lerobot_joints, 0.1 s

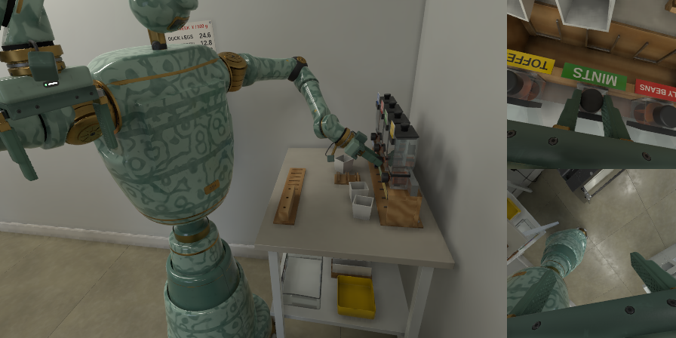R joints -39 99 88 132 -120 157 172, 250 -341 456, 0 0 -100, 0 -100 0, 110. L joints 66 80 -100 115 15 -61 -57, 473 467 141, 76 30 -58, -38 93 -1, 30. Torso joints 388. Base. Camera 730 -490 610, -58 68 -45, 79 61 -10
{"right_j1.pos": -38.9, "right_j2.pos": 98.5, "right_j3.pos": 88.0, "right_j4.pos": 132.3, "right_j5.pos": -120.3, "right_j6.pos": 156.9, "right_j7.pos": 172.0, "right_grip.pos": 100, "left_j1.pos": 66.1, "left_j2.pos": 80.1, "left_j3.pos": -100.2, "left_j4.pos": 114.8, "left_j5.pos": 15.4, "left_j6.pos": -61.1, "left_j7.pos": -57.3, "left_grip.pos": 27, "t1.pos": 387.8, "forward.pos": 0.0, "left.pos": 0.0, "turn_left.pos": 0.0}

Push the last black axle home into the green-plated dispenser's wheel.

{"right_j1.pos": -39.0, "right_j2.pos": 98.7, "right_j3.pos": 88.0, "right_j4.pos": 132.1, "right_j5.pos": -120.3, "right_j6.pos": 156.7, "right_j7.pos": 172.1, "right_grip.pos": 100, "left_j1.pos": 66.3, "left_j2.pos": 79.6, "left_j3.pos": -100.0, "left_j4.pos": 113.7, "left_j5.pos": 15.7, "left_j6.pos": -60.3, "left_j7.pos": -58.0, "left_grip.pos": 0, "t1.pos": 387.8, "forward.pos": 0.2, "left.pos": 0.1, "turn_left.pos": 0.0}
